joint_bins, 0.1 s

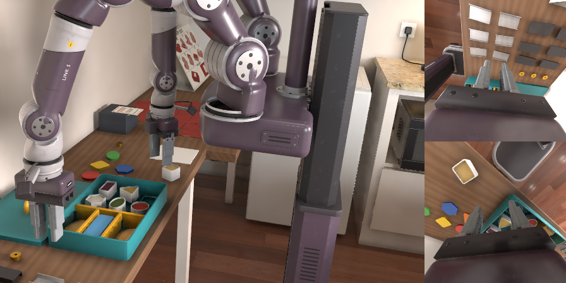R joints -27 23 55 102 -2 -1 -18, 289 -69 111, 1 0 -100, -74 67 0, 58. L joints 38 35 36 89 -1 21 -128, 360 424 147, -1 0 -100, 100 -1 -1, 24. Torso joints 819. Base. Camera -76 1163 669, 16 -92 -37, -98 -20 6

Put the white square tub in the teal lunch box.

152 133 127 131 105 123 112 156 128 128 128 127 128 128 128 65 128 128 128 128
